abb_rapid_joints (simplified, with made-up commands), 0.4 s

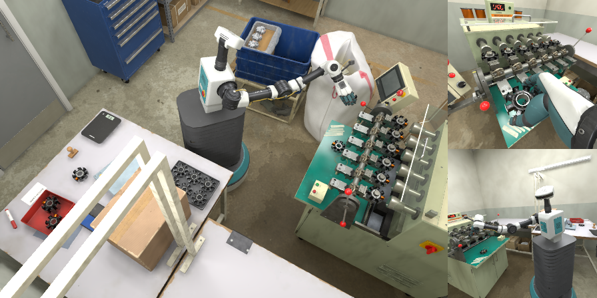R joints 85 -2 39 -45 -89 100, 754 -341 1037, 52 -12 -85, -14 -99 6, 80, tips 15 2 125, 20 96 125, 4 97 125, -12 91 121, -28 93 108. Torso joints 222. Base. Camera -363 -1291 2469, 17 50 -85, 95 -32 0
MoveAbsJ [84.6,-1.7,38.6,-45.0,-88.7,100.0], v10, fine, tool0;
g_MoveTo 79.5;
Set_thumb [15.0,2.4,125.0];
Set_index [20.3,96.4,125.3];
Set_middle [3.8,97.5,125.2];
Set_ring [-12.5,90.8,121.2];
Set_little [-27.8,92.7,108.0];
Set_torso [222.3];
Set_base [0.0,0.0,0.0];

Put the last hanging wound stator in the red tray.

MoveAbsJ [84.6,-1.8,38.7,-45.1,-88.8,99.9], v200, fine, tool0;
g_MoveTo 65.0;
Set_thumb [19.0,58.4,111.1];
Set_index [19.5,59.1,123.4];
Set_middle [4.5,77.5,123.5];
Set_ring [-13.2,89.5,121.2];
Set_little [-27.8,92.7,108.2];
Set_base [-44.8,50.6,0.2];
